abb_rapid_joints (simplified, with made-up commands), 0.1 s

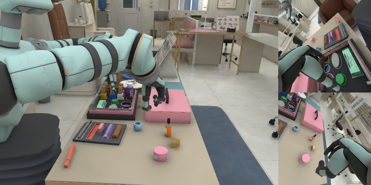R joints 95 102 -69 114 130 -66 12, 500 -298 192, 0 0 -100, 76 65 0, 11, tips 14 23 90, 15 56 92, 5 37 62. L joints 66 74 -39 123 128 -79 -1, 432 152 111, 0 0 -100, -11 99 0, 58, tips 13 10 103, 13 -84 105, 5 -37 62. Torso joints 160. Base. Camera 331 -881 466, 20 91 -35, 98 -21 2
T_ROB_R: MoveAbsJ [95.0,101.5,-68.6,113.6,129.6,-65.7,12.3], v10, fine, tool0;
T_ROB_R: g_MoveTo 10.7;
T_ROB_R: Set_thumb [14.4,23.1,90.4];
T_ROB_R: Set_index [14.6,56.0,91.8];
T_ROB_R: Set_middle [5.4,36.7,62.1];
T_ROB_L: MoveAbsJ [66.4,74.3,-39.0,122.7,128.1,-78.7,-1.0], v10, fine, tool0;
T_ROB_L: g_MoveTo 58.0;
T_ROB_L: Set_thumb [12.8,10.2,103.3];
T_ROB_L: Set_index [12.8,-83.9,105.5];
T_ROB_L: Set_middle [5.2,-36.9,62.2];
Set_torso [159.8];
Set_base [0.0,0.0,0.0];

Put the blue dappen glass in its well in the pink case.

T_ROB_R: MoveAbsJ [94.9,101.5,-68.7,113.6,129.7,-65.7,12.2], v10, fine, tool0;
T_ROB_R: g_MoveTo 10.4;
T_ROB_R: Set_thumb [14.9,22.5,90.5];
T_ROB_R: Set_index [14.6,56.0,91.7];
T_ROB_R: Set_middle [5.4,36.7,61.8];
T_ROB_L: MoveAbsJ [71.1,70.0,-41.3,120.2,128.6,-81.1,1.0], v200, fine, tool0;
T_ROB_L: g_MoveTo 42.2;
T_ROB_L: Set_thumb [12.8,-2.2,104.5];
T_ROB_L: Set_index [12.9,-73.9,105.5];
T_ROB_L: Set_middle [5.1,-36.6,62.6];
Set_base [0.1,0.0,0.0];
